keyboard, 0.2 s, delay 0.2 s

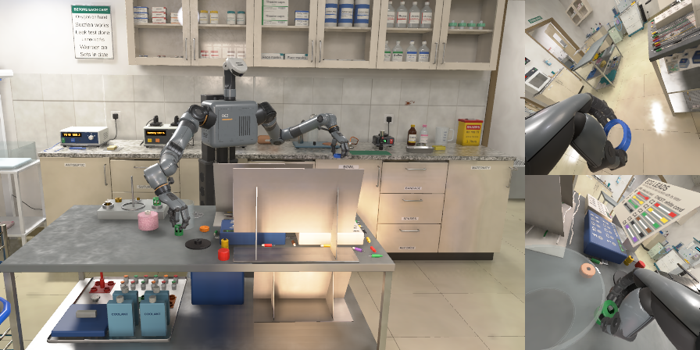R -326 613 1649, 0 100 0, 85 0 -53, 27, tips 17 25 123, 26 70 125, 6 68 124, -13 40 61. L 454 488 2525, 0 100 1, -63 -1 78, 50, tips 17 -13 123, 27 -80 124, 6 -79 124, -14 -43 56. Base. Camera 656, 0 24 97, 100 -2 0

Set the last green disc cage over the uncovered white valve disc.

R> r12 x15 thumb 0 1 0 index 0 -2 0 ring 0 1 -1 L> x15
